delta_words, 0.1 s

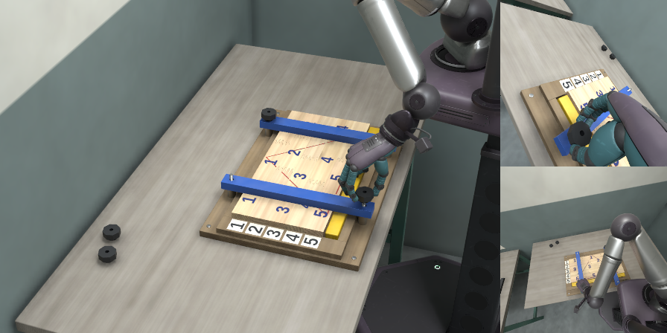R 224 1054 1353, 0 100 0, -98 0 -18, 31, tips 15 22 124, 24 69 126, 7 69 125, -10 43 56, -22 42 51. Base. Camera 1148, -1 59 81, 100 2 0

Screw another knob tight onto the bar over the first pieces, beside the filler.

R down 5 close 15t502519495i499490498m500491497r500499500l501499501 B500500500
